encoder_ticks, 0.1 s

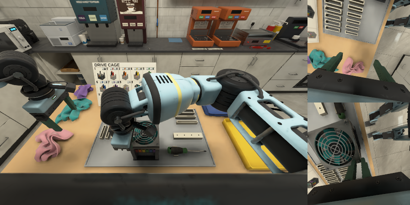R joints 100 -2 -90 106 -92 91 -159, 287 90 190, 0 1 -100, -100 5 0, 15. L joints 136 70 -121 122 -80 86 -42, 366 347 244, 0 1 -100, -100 1 0, 93. Torso joints 501. Base. Head 0 46. Camera 116 0 587, 69 0 -72, 0 -100 0
3182,2030,1029,3255,1002,3081,234,15,3601,2842,667,3435,1143,3027,1570,93,501,0,0,2048,2049,2572

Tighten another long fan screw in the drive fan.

3182,2030,1029,3254,1002,3081,236,15,3601,2842,667,3435,1143,3027,1570,93,501,0,0,2048,2050,2571
